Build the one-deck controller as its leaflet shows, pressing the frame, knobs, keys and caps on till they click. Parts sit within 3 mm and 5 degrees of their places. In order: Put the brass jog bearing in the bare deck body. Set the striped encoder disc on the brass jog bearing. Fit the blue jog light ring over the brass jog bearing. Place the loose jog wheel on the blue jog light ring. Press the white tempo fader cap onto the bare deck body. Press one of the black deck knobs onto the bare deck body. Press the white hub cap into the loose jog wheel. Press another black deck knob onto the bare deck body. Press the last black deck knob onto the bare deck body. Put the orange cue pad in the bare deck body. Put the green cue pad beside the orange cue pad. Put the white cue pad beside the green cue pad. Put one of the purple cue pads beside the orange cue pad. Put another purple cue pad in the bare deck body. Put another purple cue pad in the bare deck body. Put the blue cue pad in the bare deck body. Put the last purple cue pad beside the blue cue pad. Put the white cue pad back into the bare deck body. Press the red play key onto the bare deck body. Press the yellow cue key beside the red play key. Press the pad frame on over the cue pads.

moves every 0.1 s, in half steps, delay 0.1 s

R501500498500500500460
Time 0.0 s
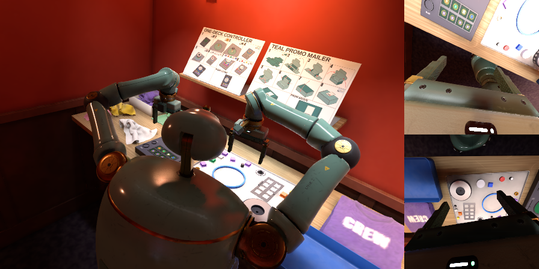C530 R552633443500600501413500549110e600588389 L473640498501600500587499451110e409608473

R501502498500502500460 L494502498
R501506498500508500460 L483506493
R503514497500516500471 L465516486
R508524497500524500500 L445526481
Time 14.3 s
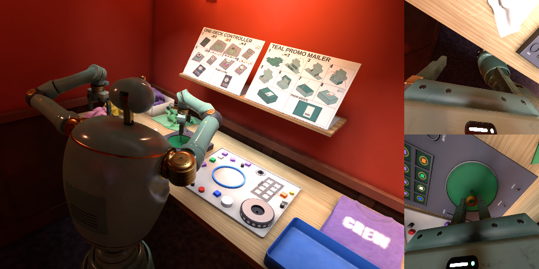C530 R488686568499600500508500600025e523629504 L378663560500600500591500459110e321633524

hold
hold
R501500498
hold
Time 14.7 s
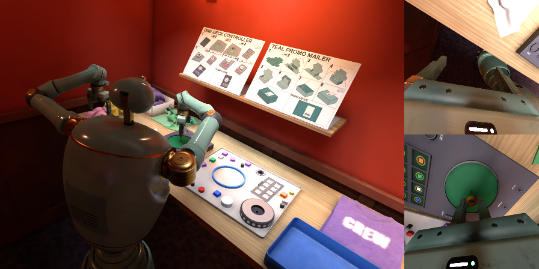C530 R488688568499600501508500600025e523630504 L378663560500600500591500459110e320633524

hold
R499506497
R499516497
R499524497
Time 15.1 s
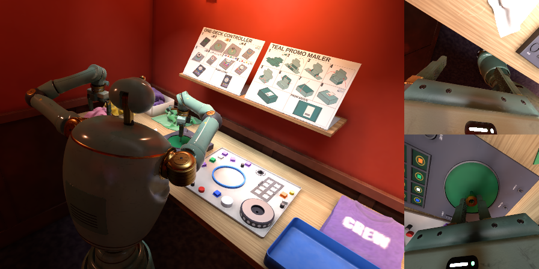C530 R488689568499600500508500600025e523630504 L378663560500600500591500459110e320633524

R500528500
R500532500
R498530499
R499524497
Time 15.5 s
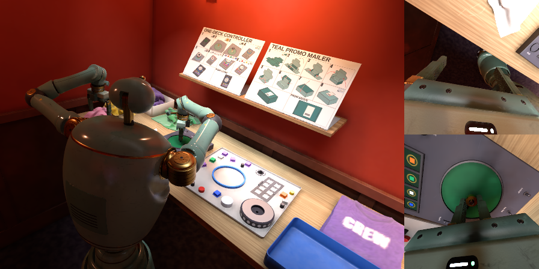C530 R488695568499600500508500600025e524634505 L378663560500600500591500459110e320633524

R501518498
R500512500
R500506500
hold
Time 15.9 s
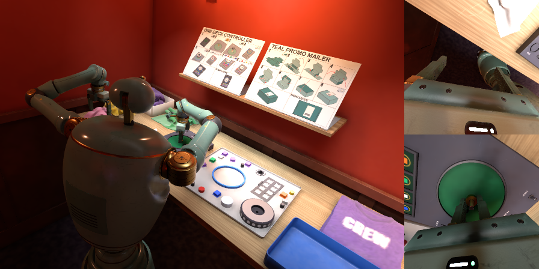C530 R488699568499600500508500600025e524636505 L378663560500600500591500459110e320633524

hold
hold
R501500498500500500514
R501500498500500500509
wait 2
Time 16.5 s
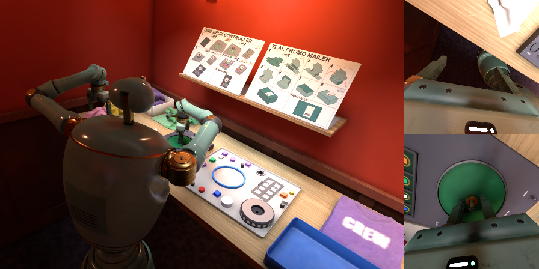C530 R488699568499600501508499600034e524637505 L378663560500600500591500459110e320633524

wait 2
R498496499
R501490498
R516476491500506500500
R536464484500510500500
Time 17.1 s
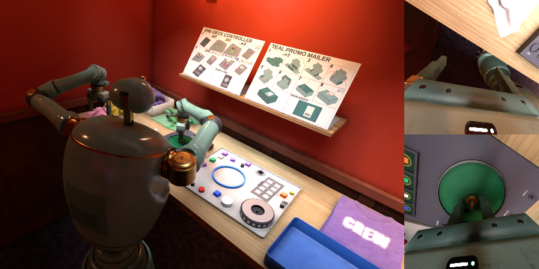C530 R488698568499600500508500600034e524636505 L378663560500600500591500459110e320633524

R567468472500514500500
R590480462500516500500
R602490458500516500500
R605496457500516500500
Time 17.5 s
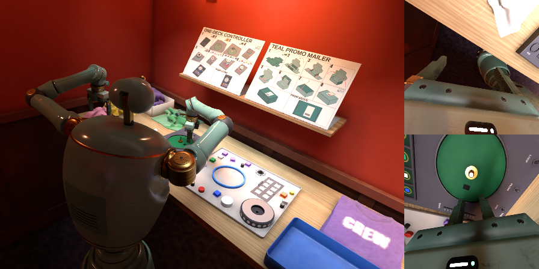C530 R503692562499600501519499598034e536632498 L378663560500600500591500459110e320633524

R605498457498516499500
R603500457498516499500
R603504457498514499500
R602504458498514499500
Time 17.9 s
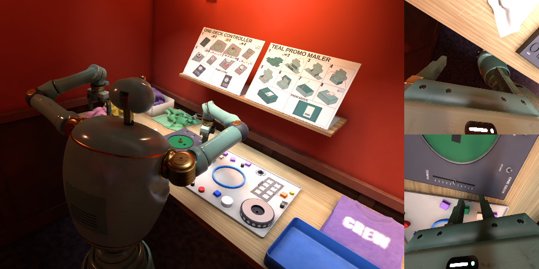C530 R525692553499600501530499595034e551631486 L378663560500600500591500459110e320633524

R602504458498514499500
R602504458500514500500
R602504458500514500500
R602504458500514500500
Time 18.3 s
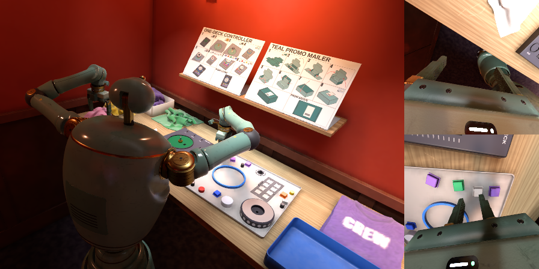C530 R547694544499600501540499592034e561632474 L378663560500600500591500459110e320633524

R602504458499514497500
R602504458499512497500
R602504458500512500500
R602504458500512500500
